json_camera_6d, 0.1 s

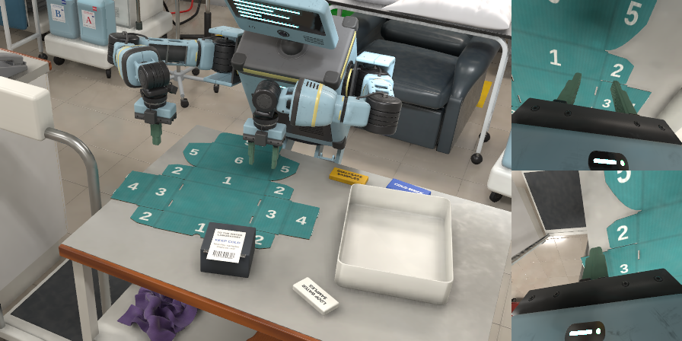R -292 -90 1975, -4 84 54, 96 19 -21, 0. L 20 -25 1905, -4 84 54, 96 19 -21, 55. Base. Camera 1114, 5 -83 -55
{"right": {"position": [-0.292, -0.090, 1.975], "rotation": [0.276, -0.512, 0.813, 0.960, 0.185, -0.209], "gripper": 0.000}, "left": {"position": [0.020, -0.025, 1.905], "rotation": [0.277, -0.511, 0.814, 0.960, 0.186, -0.210], "gripper": 0.055}, "base": [0.000, 0.000, 0.000]}

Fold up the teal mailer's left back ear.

{"right": {"position": [-0.292, -0.059, 1.987], "rotation": [0.276, -0.513, 0.813, 0.960, 0.185, -0.209], "gripper": 0.000}, "left": {"position": [0.020, 0.004, 1.922], "rotation": [0.277, -0.511, 0.814, 0.960, 0.186, -0.210], "gripper": 0.055}, "base": [0.000, 0.000, 0.000]}
